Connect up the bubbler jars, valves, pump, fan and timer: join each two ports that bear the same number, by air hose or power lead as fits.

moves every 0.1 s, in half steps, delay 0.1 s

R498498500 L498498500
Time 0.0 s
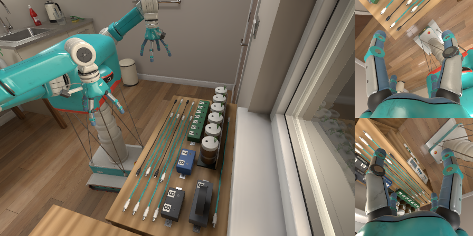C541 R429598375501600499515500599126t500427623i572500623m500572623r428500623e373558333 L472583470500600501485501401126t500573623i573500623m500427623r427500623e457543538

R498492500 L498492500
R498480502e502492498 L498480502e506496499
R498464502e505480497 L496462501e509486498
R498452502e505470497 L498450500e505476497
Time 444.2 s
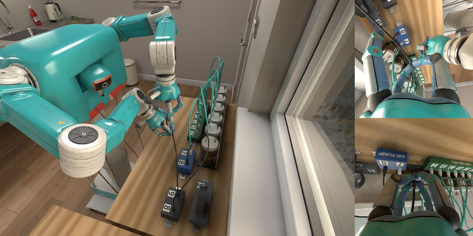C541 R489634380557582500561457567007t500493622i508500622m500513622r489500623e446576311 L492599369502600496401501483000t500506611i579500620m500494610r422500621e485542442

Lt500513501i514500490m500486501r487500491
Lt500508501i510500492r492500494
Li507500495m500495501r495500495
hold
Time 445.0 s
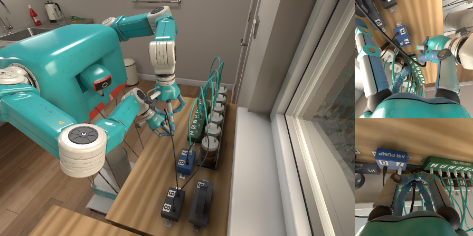C541 R489634380557582500561457567007t500493622i508500622m500513622r489500622e446576311 L492599369502600496401501483027t500520611i595500610m500480611r404500608e485541443

R502496492 L509490535
R509492477501504504500 L514486554
R513490460502510509500 L519482570e526476565
R522488439501514513500 L522480585e527476580
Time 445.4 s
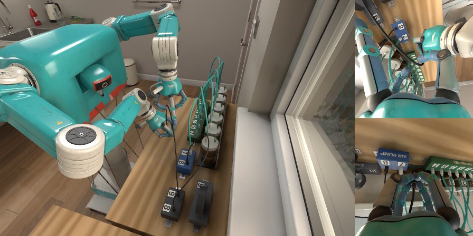C541 R490634376555584499564459565007t500493622i508500622m500513622r489500622e444575308 L495597378502600496401501483026t500519611i595500610m500480611r404500608e490538454

R527488424501516515500 L524480594502504498500e525482590
R533488409502520519500 L523484599502508498500e522488595
R536496393501524523500t500518487r529500479 L521482607503512497500t500493494e516486600
R545492401504522519500 L515490606501518496500t500496496e512494603
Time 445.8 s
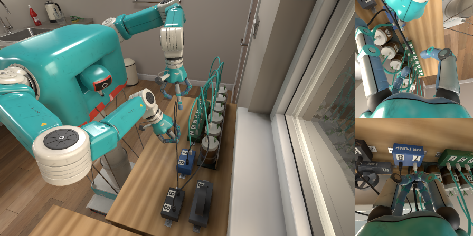C541 R497631359544590493576467555007t500494621i508500622m500514622r489500622e439569300 L500595398503600497401503487027t500521613i595500610m500480611r404500608e495535474

R552490413504520517500 L512504603503522497500t500499499e505500597
R564498424503516515500 L512510601503526495500e497500594
R574502437501514513500 L512512603503526495500t500501500
R571512450502512511500 L510514603503526495500
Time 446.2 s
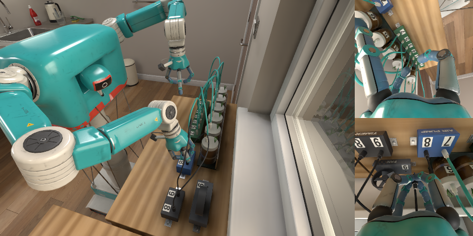C541 R509631341531594490587476543007t500494621i508500622m500514622r489500622e440567301 L503596420507600497400507504025t500519611i595500610m500480611r404500608e494535496

R564520463500510508500 L510514603503528495500
R550530470499506506500 L508512602502528492500
R536536477500504502500 L508512602502526492500
R518540484500502500500 L510512603503526495500
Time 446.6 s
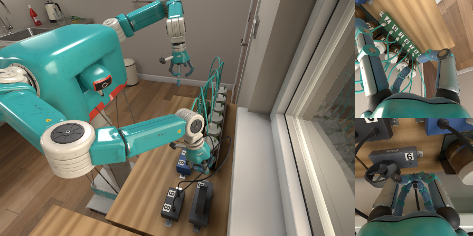C541 R522636333524596489591481538007t500494621i508500622m500514622r489500622e445572309 L506600442512599496404513524026t500520611i595500610m500480611r404500608e488538518

R507540487 L510512601503526495500e447502589
R500536490 L508512600504526493500e440500583
R497530493 L507512596502526492500e438504574
R499520496 L506510583501522496500
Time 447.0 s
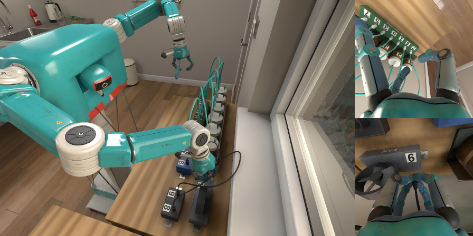C541 R524645330524596489591481537007t500494621i508500622m500514622r489500622e446577311 L508603464517599496411517543026t500520611i595500610m500480611r404500608e476538536

R499512496 L505506567501518496500
R498506498 L504504546503512497500
R498500500 L502502529502508498500
L501500515
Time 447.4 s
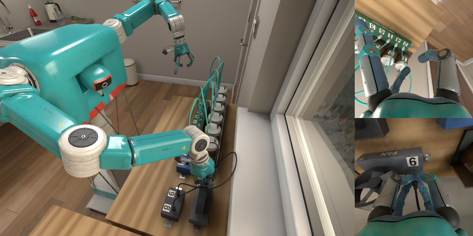C541 R524648329525596489591481537007t500494621i508500622m500514622r489500622e446578311 L509605477519598495417519553026t500520611i595500610m500480611r404500608e468539544

hold
hold
hold
hold
R498500498504500499500
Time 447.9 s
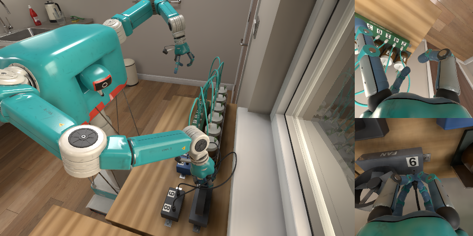C541 R524648329525596489591481537007t500494621i508500622m500514622r489500622e445578311 L510605478519598495418518554026t500520611i595500610m500480611r404500608e468539544

R499506496507500495500
R497512495
R496512499502500498500
R500510502
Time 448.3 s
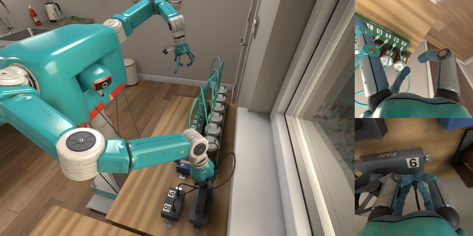C541 R524650329526596492590478537007t500494621i508500622m500514622r489500622e444580310 L510605478519598495418518554026t500520611i595500610m500480611r404500608e468539544

R498508500
R496508499
hold
R498506500
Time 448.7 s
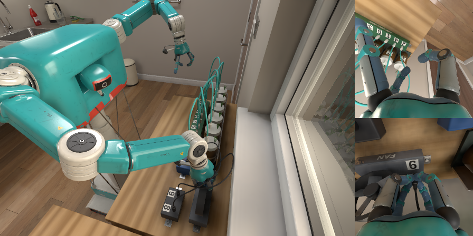C541 R524650329527596492590477537007t500494621i508500622m500514622r489500622e444580310 L509605478519598495418519554026t500520611i595500610m500480611r404500608e468539544

hold
hold
R496510499
R496518499
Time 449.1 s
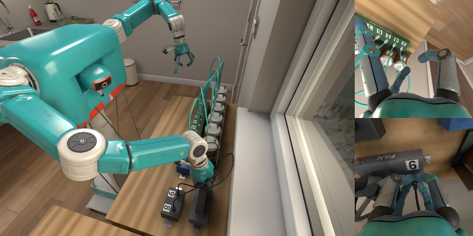C541 R524651329527596492590477537007t500494621i508500622m500514622r489500622e444581311 L509605478519598495418518554026t500520611i595500610m500480611r404500608e468539544

R496524499
R497528497 L500498500
R497522497
R497510497
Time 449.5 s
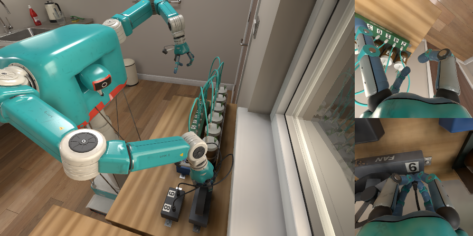C541 R524652329527596492590477537006t500494621i508500622m500514622r489500622e444582311 L509605478519598495418519554026t500520611i595500610m500480611r404500608e467539544

R497502497
R497494497
hold
R498494500
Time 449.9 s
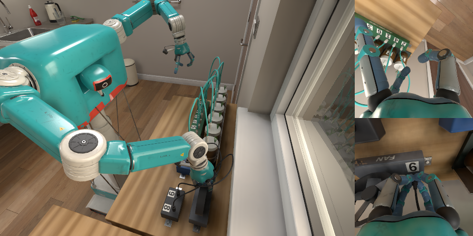C541 R524652329526596492590478537007t500494621i508500622m500514622r489500622e444581311 L510605478519598495418518554026t500520611i595500610m500480611r404500608e467539544

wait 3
Rt500510493i481500486m500479486r520500486
Rt500495499i499500497m500495496r503500496
Rt500485502i513500501m500507500r490500500
R496496499t500484502i514500501m500509501r488500501
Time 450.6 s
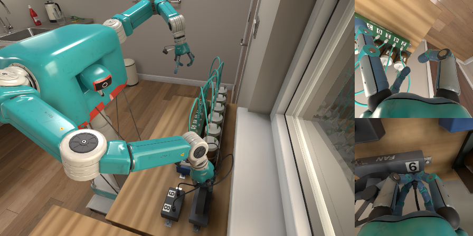C541 R525652329526596492590478537014t500488621i511500621m500515622r487500621e444581311 L510605478519598495418518554026t500520611i595500610m500480611r404500608e467539544

Ri514500502m500509502r488500502
R498498500t500496501i507500501m500505501r491500501
Ri502500501m500501501r494500501
Rm500499500r498500500
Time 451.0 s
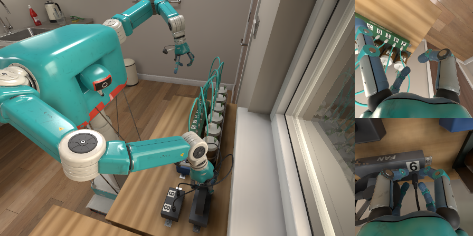C541 R524652329526596492590478537033t500477623i523500623m500523623r475500623e444581311 L510605478519598495418518554026t500520611i595500610m500480611r404500608e467539544

Ri499500500m500499500r502500500
Rr504500500
R500492502
R500482502e501486496
R499466504e502476492
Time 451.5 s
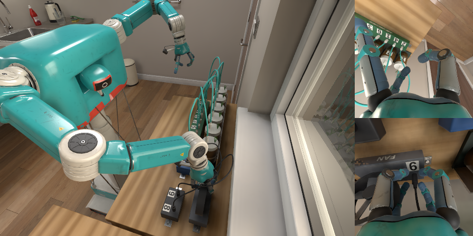C541 R524650329526596492590478537032t500477623i523500623m500522623r477500623e444580310 L510605478519598495418518554026t500520611i595500610m500480611r404500608e467539544

R501454506
R500448510
R499444512
R499442512
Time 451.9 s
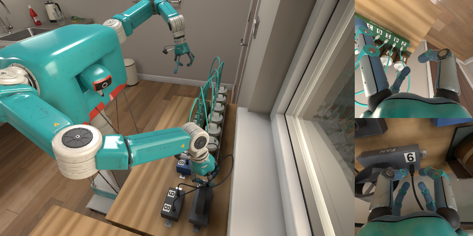C541 R524640331527596492590478537032t500477623i523500623m500522623r478500623e445574309 L510605478519598495418518554026t500520611i595500610m500480611r404500608e467539544

R497442514
R482450516
R463460518
R438472521e474476461
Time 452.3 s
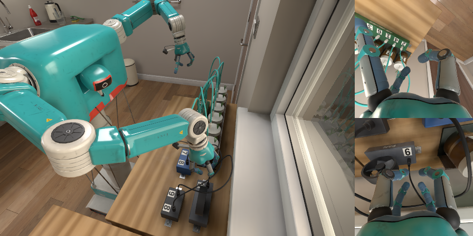C541 R520630334527596492590478537032t500477623i523500623m500522623r478500623e443569305 L510605478519598495418518554026t500520611i595500610m500480611r404500608e467539544

R417480524
R404486527
R398488526
R394488523
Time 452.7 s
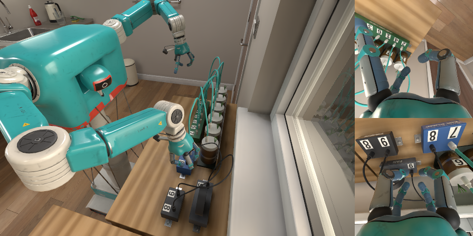C541 R501628340527596492590478537032t500477623i523500623m500522623r478500623e435565295 L510605478519598495418518554026t500520611i595500610m500480611r404500608e467539544

R395488521
R400488516e464482469
R409488514
R430490511
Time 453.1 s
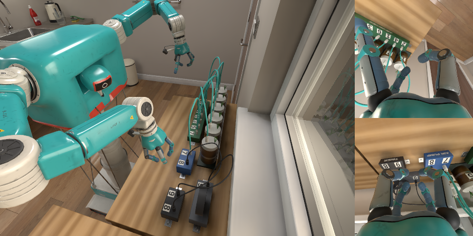C541 R479626343527596492590478537032t500477623i523500623m500522623r478500623e427562288 L509605478519598495418518554026t500520611i595500610m500480611r404500608e467539544

R453492508
R477496503
hold
hold
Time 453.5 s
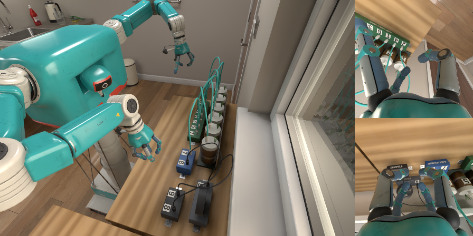C541 R473625344526596492590478537032t500477623i523500623m500522623r478500623e424562287 L510605478519598495418518554026t500520611i595500610m500480611r404500608e467539544

hold
hold
hold
hold
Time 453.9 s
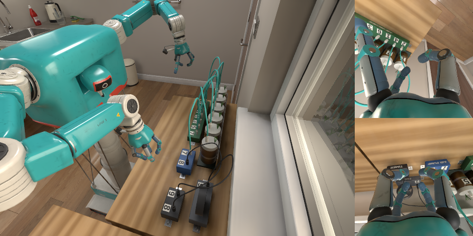C541 R473625344526596492591478537032t500477623i523500623m500522623r478500623e424562287 L510605478519598495418518554026t500520611i595500610m500480611r404500608e467539544

hold
hold
hold
hold
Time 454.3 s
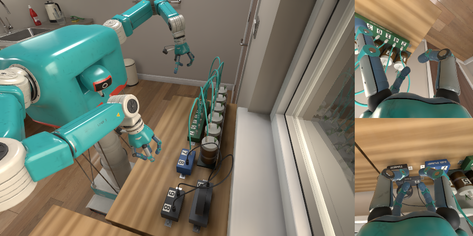C541 R473625344526596492591478537032t500477623i523500623m500522623r478500623e424562287 L510605478519598495418518554026t500520611i595500610m500480611r404500608e467539544

done
